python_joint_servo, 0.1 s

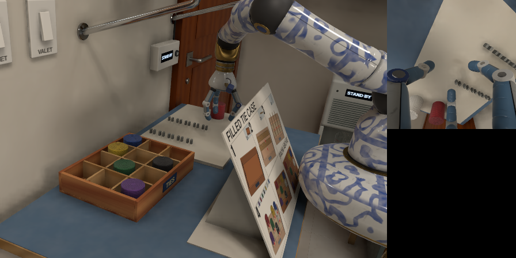R joints -18 63 -66 93 62 68 -65, 525 -194 923, 0 1 -100, 100 2 0, 68, tips 0 -42 147, 36 21 147, -37 21 146. Torso joints 581. Base. Camera 213 905 1337, 31 -87 -39, -92 -37 10
arm.servo_j([-0.315, 1.096, -1.160, 1.627, 1.079, 1.192, -1.135])
arm.gripper.move(0.068)
arm.move_thumb(0.000, -0.042, 0.147)
arm.move_index(0.036, 0.021, 0.147)
arm.move_middle(-0.037, 0.021, 0.146)
torso.move(0.581)
base.move(0.000, 0.000, 0.000)

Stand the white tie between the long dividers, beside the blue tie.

arm.servo_j([-0.179, 1.123, -1.153, 1.546, 1.078, 1.212, -1.202])
arm.gripper.move(0.069)
arm.move_thumb(0.000, -0.043, 0.147)
arm.move_index(0.036, 0.022, 0.147)
